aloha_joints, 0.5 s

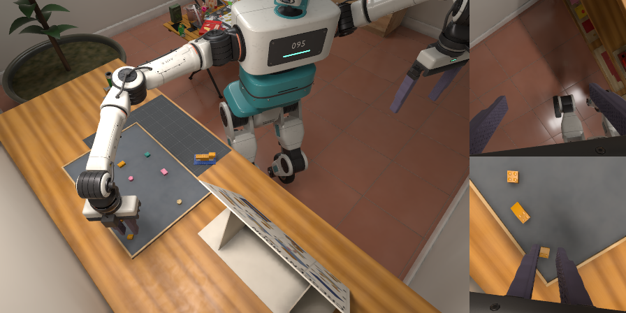R joints 102 73 -114 53 -79 82 -4, 422 -662 845, 0 1 -100, 31 95 1, 27. L joints 135 36 -114 86 -56 97 -135, 462 214 1099, 0 0 -100, 0 -100 0, 128. Torso joints 304. Base. Camera 859 -491 1665, -56 22 -80, 36 93 0
[2.355, 0.636, -1.988, 1.509, -0.969, 1.701, -2.361, 1.00, 1.775, 1.282, -1.989, 0.919, -1.383, 1.437, -0.068, 0.21, 0.304, 0.000, 0.000, 0.000]

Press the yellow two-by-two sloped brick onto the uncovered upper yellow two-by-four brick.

[2.355, 0.635, -1.988, 1.508, -0.969, 1.702, -2.361, 1.00, 1.736, 1.253, -1.987, 0.851, -1.359, 1.410, -0.059, 0.21, 0.304, 0.000, 0.000, 0.000]
